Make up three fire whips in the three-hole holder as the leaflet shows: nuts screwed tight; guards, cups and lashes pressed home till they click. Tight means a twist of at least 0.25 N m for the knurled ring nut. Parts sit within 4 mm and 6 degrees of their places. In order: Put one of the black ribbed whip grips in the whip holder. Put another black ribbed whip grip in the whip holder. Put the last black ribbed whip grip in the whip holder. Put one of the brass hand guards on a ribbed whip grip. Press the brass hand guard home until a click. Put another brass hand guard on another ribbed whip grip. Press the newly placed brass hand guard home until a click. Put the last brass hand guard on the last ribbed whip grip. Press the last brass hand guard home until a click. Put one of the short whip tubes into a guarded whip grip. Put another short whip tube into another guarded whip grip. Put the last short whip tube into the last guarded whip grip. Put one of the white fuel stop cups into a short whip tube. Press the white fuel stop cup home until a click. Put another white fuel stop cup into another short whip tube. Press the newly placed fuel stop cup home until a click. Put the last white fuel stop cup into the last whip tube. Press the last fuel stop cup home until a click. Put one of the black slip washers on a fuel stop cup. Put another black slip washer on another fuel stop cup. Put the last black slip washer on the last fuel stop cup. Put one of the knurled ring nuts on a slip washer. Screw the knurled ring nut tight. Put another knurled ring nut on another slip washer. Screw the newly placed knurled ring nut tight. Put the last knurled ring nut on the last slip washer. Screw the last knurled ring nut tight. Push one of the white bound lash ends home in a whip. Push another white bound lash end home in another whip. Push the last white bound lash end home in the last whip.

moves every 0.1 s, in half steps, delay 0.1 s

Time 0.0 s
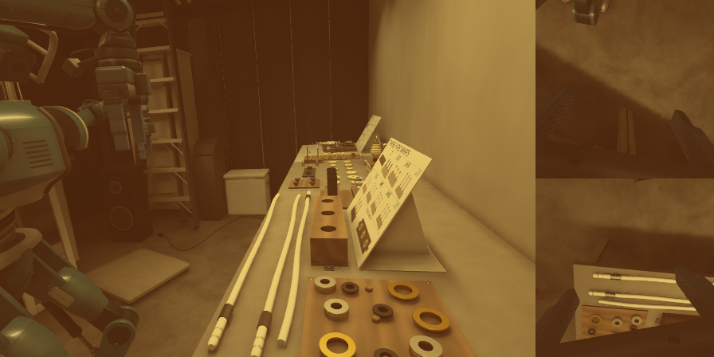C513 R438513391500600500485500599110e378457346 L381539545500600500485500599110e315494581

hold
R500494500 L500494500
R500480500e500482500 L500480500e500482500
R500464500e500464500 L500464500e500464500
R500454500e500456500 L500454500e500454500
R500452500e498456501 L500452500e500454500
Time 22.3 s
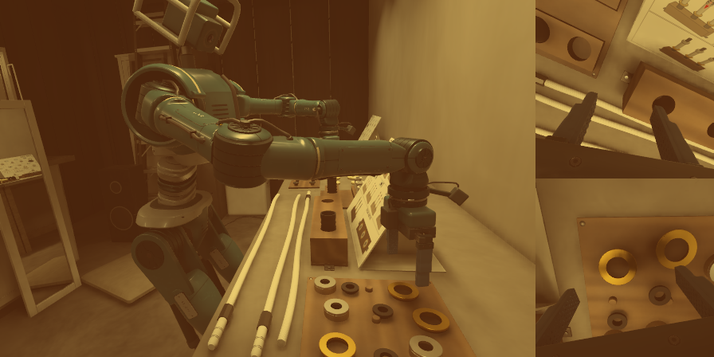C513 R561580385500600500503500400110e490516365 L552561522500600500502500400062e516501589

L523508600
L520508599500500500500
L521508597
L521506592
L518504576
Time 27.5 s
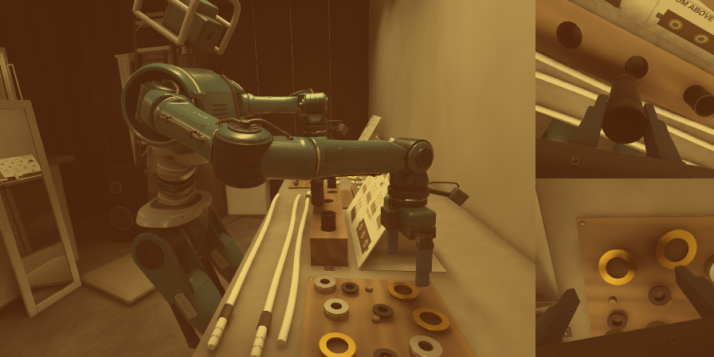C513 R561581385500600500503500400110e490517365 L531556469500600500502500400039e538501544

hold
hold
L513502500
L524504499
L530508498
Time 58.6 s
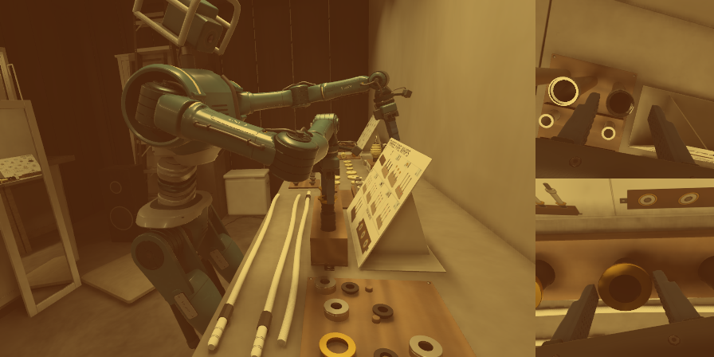C513 R540570469500600500502500400063e511524400 L612538529525597496482500402056e532492567

R499486498
hold
hold
hold
R500500500500500500473
R500502500
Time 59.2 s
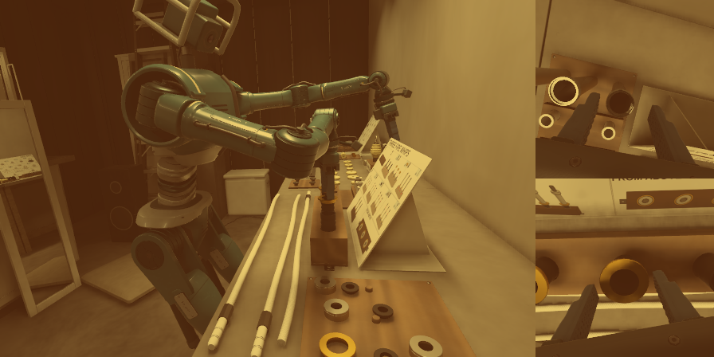C513 R540567468500600500502500400063e511522400 L612538529525597496482500402056e532492567

hold
hold
hold
hold
R500502500
R500506500
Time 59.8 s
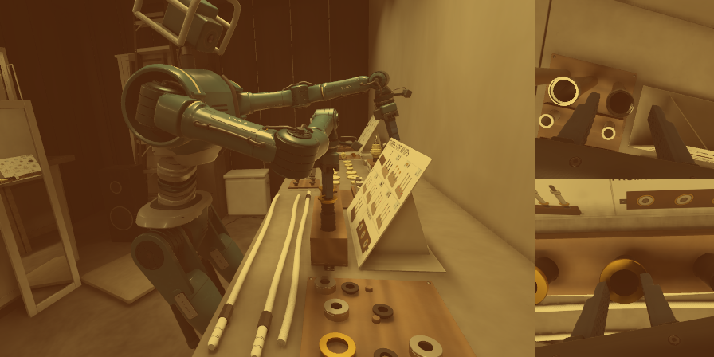C513 R540567468500600500502500400036e511523400 L612538529525597496482500402056e532492567

R500508500
R500508500
R500508500
hold
hold
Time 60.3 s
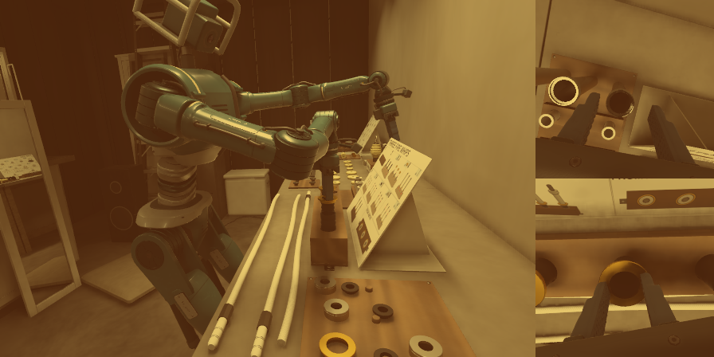C513 R540568468500600500502500400037e511523400 L612538529526597496482500402056e532492567

R500512500
R500520500
R500526500
R500530500
R500530500
hold
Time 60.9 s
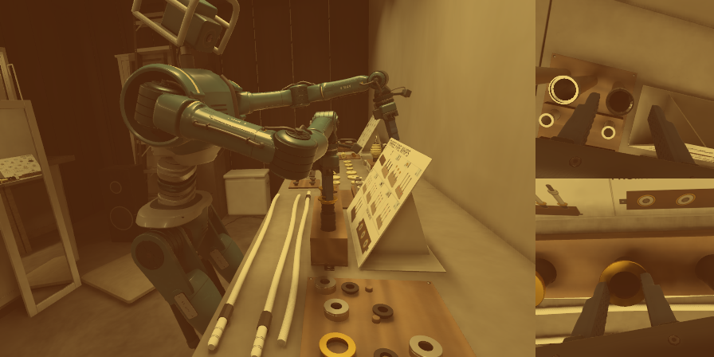C513 R540569468500600499502499400037e511523400 L612538529526597496482500402056e532492567

R500522500
R500514500
R500508500
R500504500
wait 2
R500494500502500499536
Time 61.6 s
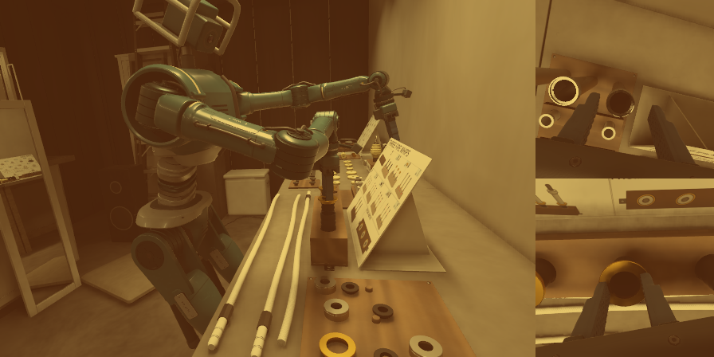C513 R540569468500600499502499400037e511523400 L612538529525597496482500402056e532492567

R500482496
R497472477
R492470453500500500500e491472455
R487472428e481464431
R485478411e468472418
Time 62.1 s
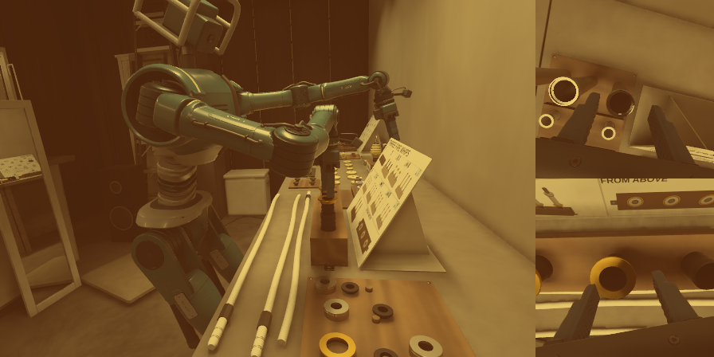C513 R540563463500600500502500400066e510520395 L612538529525597495482500402056e532492567

R483486403
R483492399
R483500399
R484508401
R483516403
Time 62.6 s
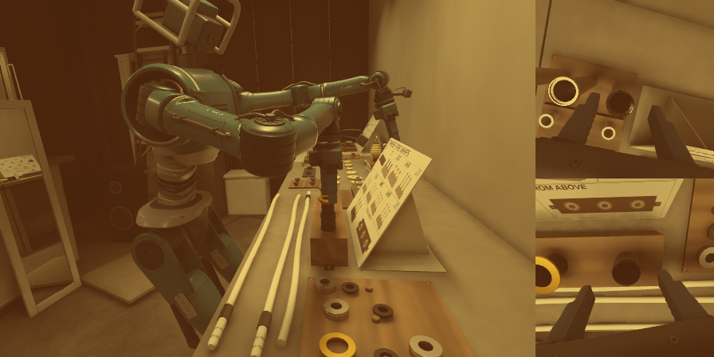C513 R535560436500600501502501400073e497515372 L612538529525597495482500402056e532492567

R485520402
R485526402
R485530407
R485534407
R485536407
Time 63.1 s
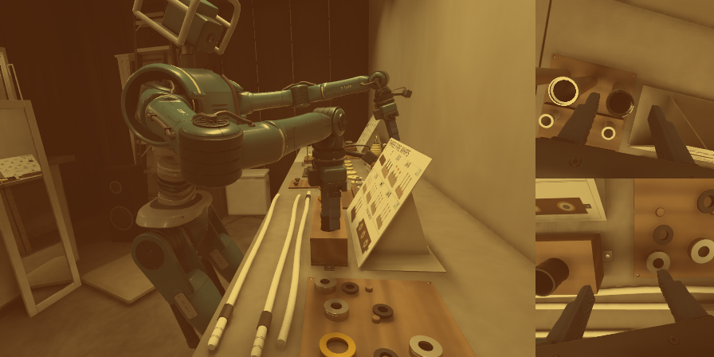C513 R530567407500600501502501400073e474513354 L612538529525597495482500402056e532492567

R485538407
R486540409
R488540408
R486538409
R486536409
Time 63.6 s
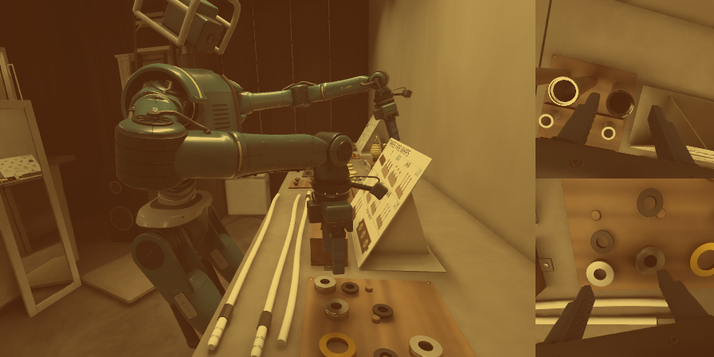C513 R527577383500600500502500400073e461511349 L612538529525597495482500402056e532492567

R486534409
R487530411
R489526419
R492516439
R493510463
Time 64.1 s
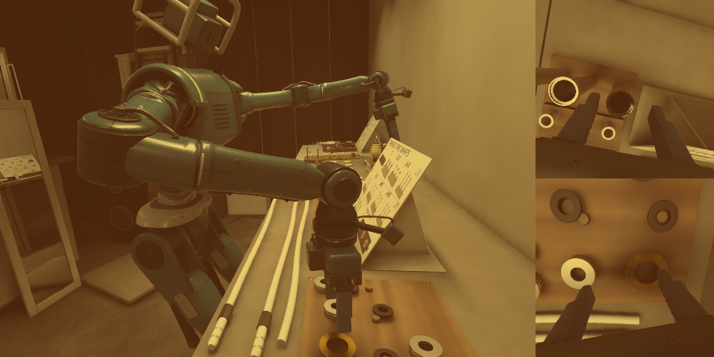C513 R523585358500600500502500400073e452509347 L612538529525597495482500402056e532492567

R496504482
hold
hold
hold
R500522500
R497544499
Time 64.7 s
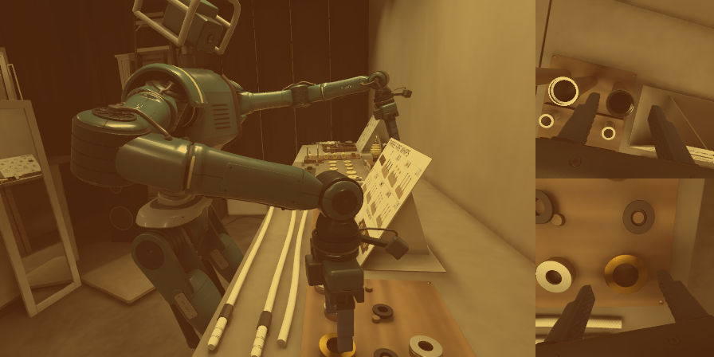C513 R521587353500600500502500400073e451509347 L612538529525597496482500402056e532492567

R497546499
R499536498
R500520500
R500506500
hold
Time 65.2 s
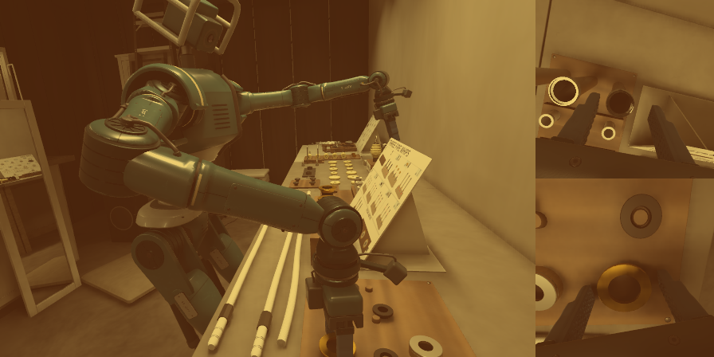C513 R521596353500600500502500400073e452512348 L612538529525597496482500402056e532492567

hold
R500500500500500500460
R500500500500500500460
R500500500500500500460
R500500500500500500460
R500500500500500500490
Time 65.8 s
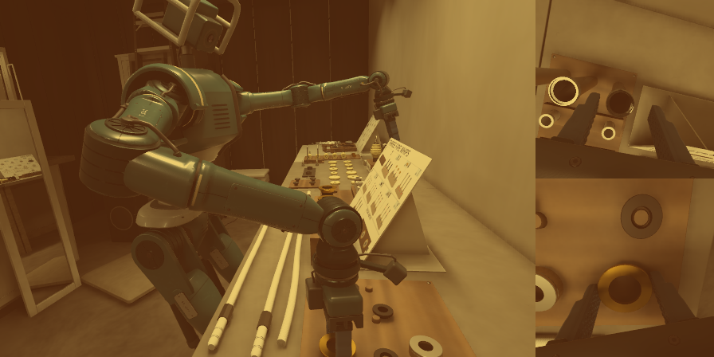C513 R521596353500600500502500400057e452512348 L612538529525597496482500402056e532492567

R500500500500500500490
R500494500500500500490
R500486500
R501472511500500496500
R502456530500500491500
R502446553500500491500
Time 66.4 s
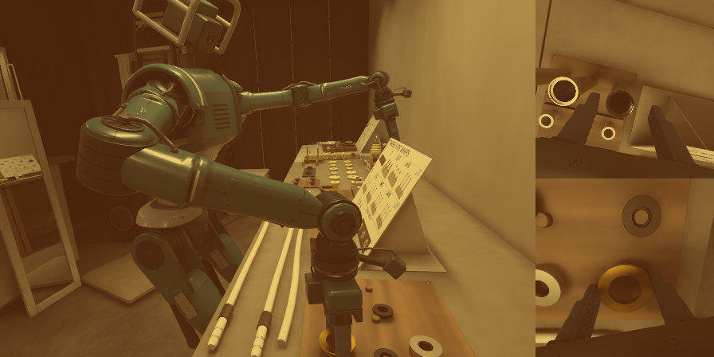C513 R521593354501600500502500400057e451511347 L612538529525597496482500402056e532492567

R500442572500500491500
R502444584501500493500
R502446589501500493500
R502452593501500493500
R502458595502500495500
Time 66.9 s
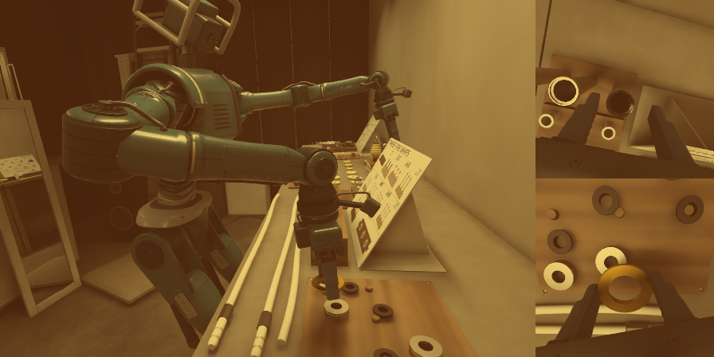C513 R522578374510600500502500400057e449507346 L612538529525597496482500402056e532492567

R503464597502500495500e542510508
R503468597500500496500e549512509
R504470598500500496500
R505476600500500496500
R506480602500500496500
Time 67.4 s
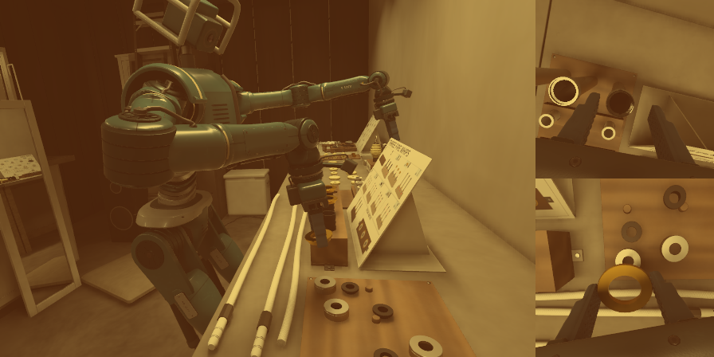C513 R523568401515599500502500400057e461511349 L612538529525597496482500402056e532492567

R506484602503500496500
R508488601503500496500
R509490598500498496500
R507492586
R504494563e554508545
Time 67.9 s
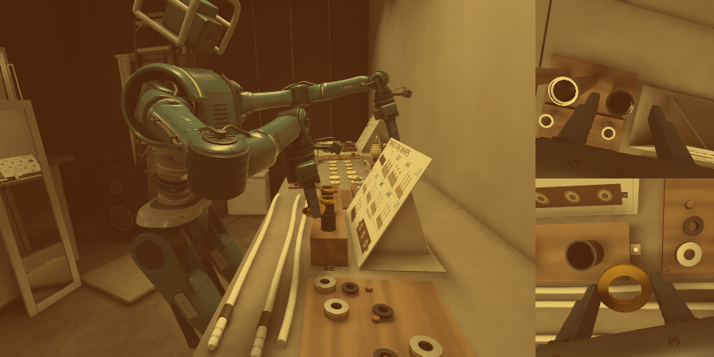C513 R525564429519598500502500400057e483520362 L612538529525597496482500402056e532492567

R503496537502500499500
R501498515
hold
hold
R513502500
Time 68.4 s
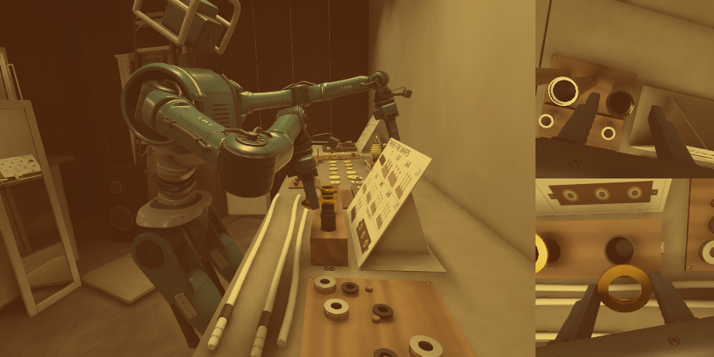C513 R526563439520598501502500400057e491521368 L612538529525597496482500402056e532492567

R529504499
R537508502
R537512502
R527516500
R513518500
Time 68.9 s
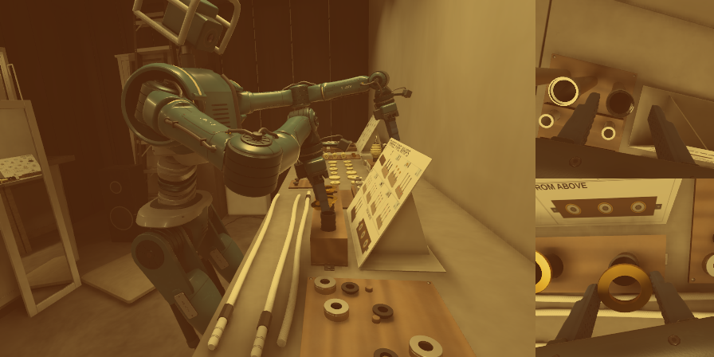C513 R533565439520598501502500400057e493521370 L612538529525597496482500402056e532492567

R504516500
R500512500
R502508499
R504506500499502503500
R504504500499500512500
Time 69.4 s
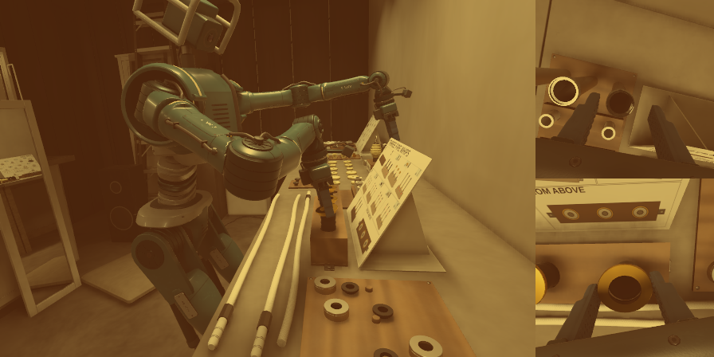C513 R535569439520598501502500400057e493523371 L612538529525597496482500402056e532492567

R503504501499500521500
R500506500499500525500
R498508501500500522500
R498506501500500513500
R500502500
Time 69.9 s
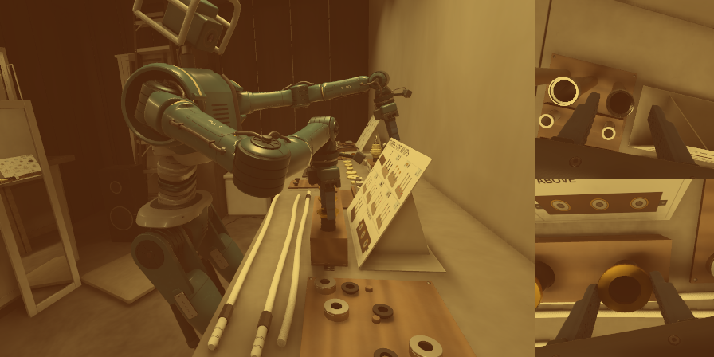C513 R535571439502600500502500400057e496523374 L612538529525597496482500402056e532492567

hold
hold
R500502500500500500510
R500502500500500500506
hold
hold
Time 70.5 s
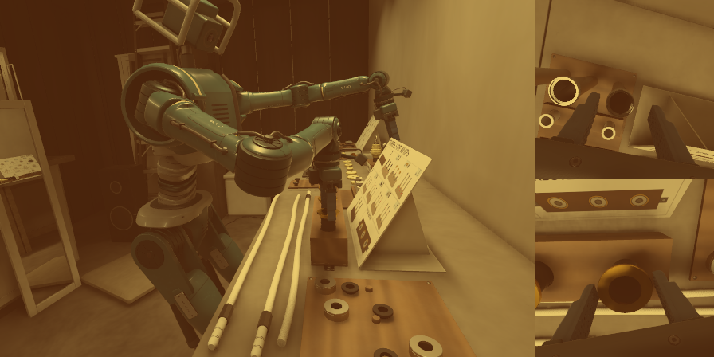C513 R535571439500600500502500400063e497523375 L612538529525597496482500402056e532492567

R500494500
R499486498
R499480498
R500480500
R500486500
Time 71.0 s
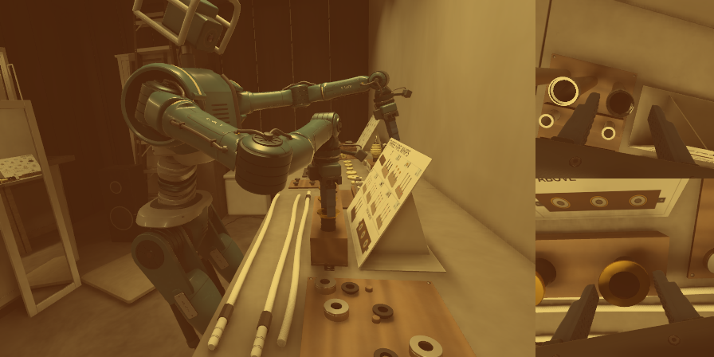C513 R535568439500600500502500400063e497522375 L612538529525597496482500402056e532492567

R500494500
hold
hold
R500500500500500500473
R500502500
hold
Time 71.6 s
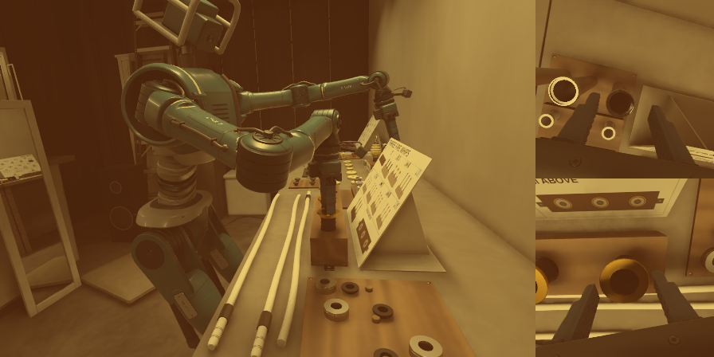C513 R535567439500600500502500400053e497521375 L612538529525597496482500402056e532492567

R500502500
hold
hold
hold
R500504500
R500506500
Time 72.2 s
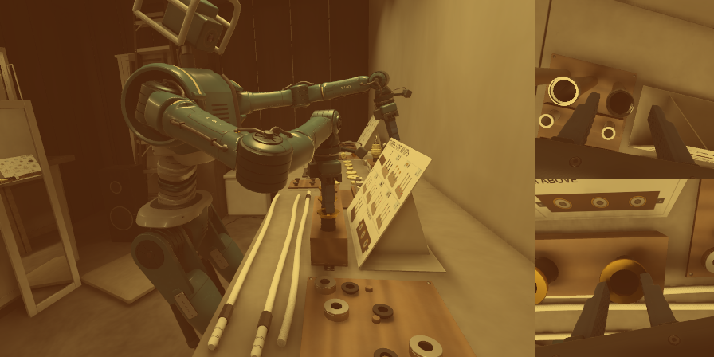C513 R535567439500600500502500400036e497522375 L612538529525597496482500402056e532492567

R500508500
R500510500
hold
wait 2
R500512500
R500520500
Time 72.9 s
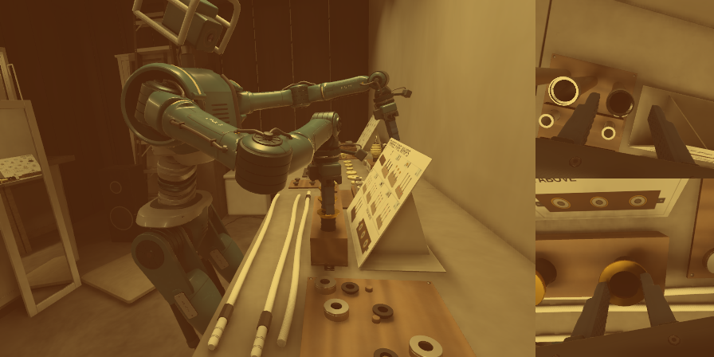C513 R535568439500600500502500400036e497522375 L612538529526597496482500402056e532492567

R500526500
R500530500
R501530502
hold
R500522500
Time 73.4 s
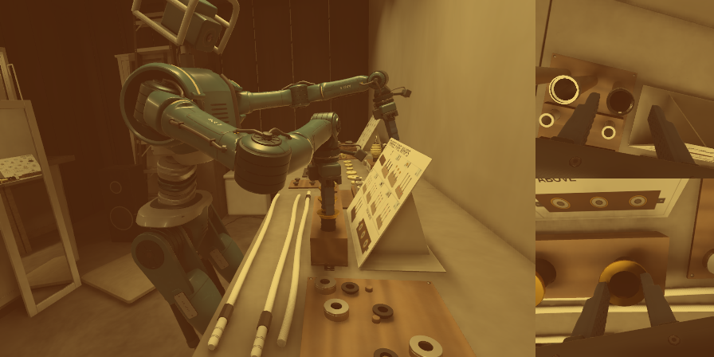C513 R535569439501600499502499400036e497522375 L612538529526597495482500402056e532492567

R500516500
R502510499
R502504499
hold
hold
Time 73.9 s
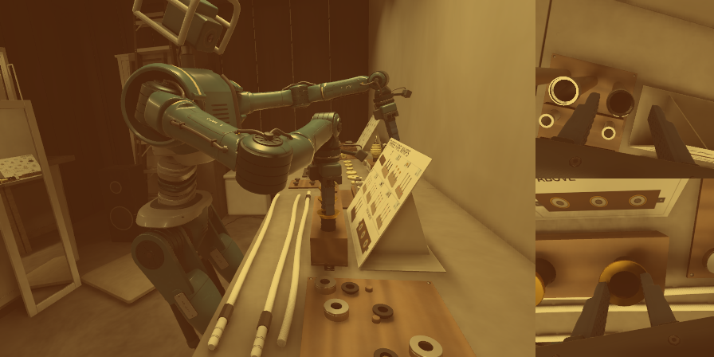C513 R535569439500600499502499400036e497522375 L612538529526597496482500402056e532492567

L503516501
L504532503
R501504502 L504544503
L504544503
L504538503
